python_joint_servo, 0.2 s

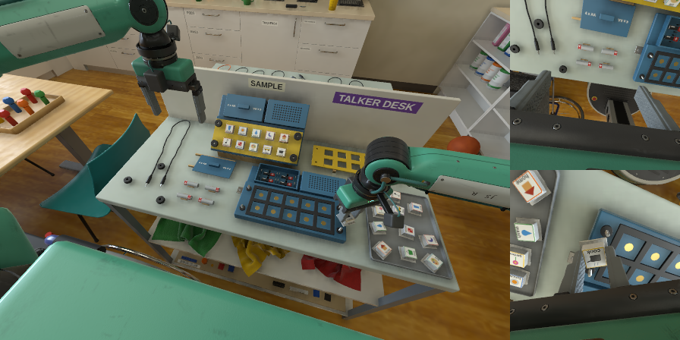R joints 88 43 -97 125 -96 84 50, 449 -148 73, -1 0 -100, -52 86 1, 27. L joints 117 61 -99 115 108 -98 53, 496 309 277, 0 0 -100, 0 -100 0, 110. Torso joints 580. Base. Camera 130 21 567, 63 17 -76, 26 -97 0
right.servo_j([1.531, 0.756, -1.696, 2.174, -1.676, 1.461, 0.880])
right.gripper.move(0.027)
left.servo_j([2.039, 1.069, -1.732, 2.000, 1.878, -1.704, 0.933])
left.gripper.move(0.110)
torso.move(0.580)
base.move(0.000, 0.000, 0.000)

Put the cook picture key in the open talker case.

right.servo_j([1.522, 0.679, -1.695, 2.170, -1.685, 1.461, 1.262])
right.gripper.move(0.020)
left.servo_j([2.035, 1.071, -1.735, 2.003, 1.874, -1.700, 0.934])
torso.move(0.582)
